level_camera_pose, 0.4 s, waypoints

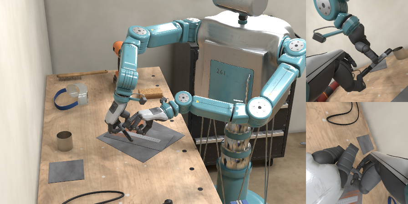R -123 916 1483, 26 90 35, -82 40 -42, 1, tips 18 35 106, 19 57 108, 6 45 63. L -78 901 1431, -59 78 -18, 62 59 52, 17, tips 17 -24 107, 17 -70 108, 6 -43 74. Camera 1908, 0 47 88, 100 0 0
R469729621526590535418540458001t500500500i500500500m500500500 L480725608441578482562559552017t500500500i500500500m500500500

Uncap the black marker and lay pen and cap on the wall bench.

R469729621525590535418539458000t503520487i505478483m500500501 L475731607440578482561559552017t500501500m500499500
